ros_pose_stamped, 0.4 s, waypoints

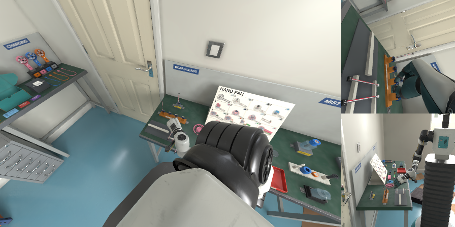R 305 -394 870, 23 -62 -75, 93 -7 35, 2, tips 15 34 125, 15 60 126, 7 43 74, -10 40 66, -21 39 60. Base. Head -48 52. Camera 39 -60 1540, 41 -46 -79, -74 -67 0
pose: {position: {x: 0.3049, y: -0.3936, z: 0.8700}, orientation: {x: 0.723, y: 0.594, z: -0.112, w: 0.334}}
gripper: {position: 0.0022}
thumb: {thumb_x: 0.0146, thumb_y: 0.0342, thumb_z: 0.1248}
index: {index_x: 0.0155, index_y: 0.0598, index_z: 0.1259}
middle: {middle_x: 0.0066, middle_y: 0.0431, middle_z: 0.0741}
ring: {ring_x: -0.0098, ring_y: 0.0402, ring_z: 0.0660}
little: {little_x: -0.0215, little_y: 0.0390, little_z: 0.0595}
base: {forward: 0.0000, left: 0.0000, turn_left: 0.000}
head: {pan: -0.838, tilt: 0.908}

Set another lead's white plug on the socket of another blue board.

pose: {position: {x: 0.2851, y: -0.3804, z: 0.8535}, orientation: {x: 0.612, y: 0.665, z: -0.186, w: 0.386}}
thumb: {thumb_x: 0.0146, thumb_y: 0.0344, thumb_z: 0.1248}
index: {index_x: 0.0157, index_y: 0.0601, index_z: 0.1261}
middle: {middle_x: 0.0066, middle_y: 0.0432, middle_z: 0.0743}
ring: {ring_x: -0.0098, ring_y: 0.0402, ring_z: 0.0661}
little: {little_x: -0.0212, little_y: 0.0390, little_z: 0.0596}
